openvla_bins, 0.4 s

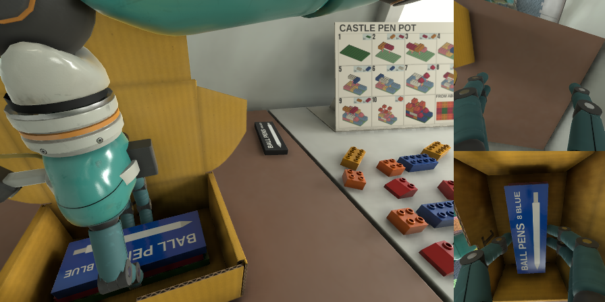R -108 110 228, 0 83 56, -31 -54 79, 53, tips 0 -35 146, 12 34 147, -12 35 147. L -399 45 148, 0 83 55, -93 21 -31, 126, tips 0 76 145, 12 -74 147, -12 -74 147. Base. Head -22 34. Camera 1048, 0 -83 -56

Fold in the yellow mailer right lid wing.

128 126 127 128 128 128 121 128 125 128 128 130 128 128 130 128 128 128 128 128 128 128 255 128 128 128 128 128 128 128 128 128 128 128 128 128 128
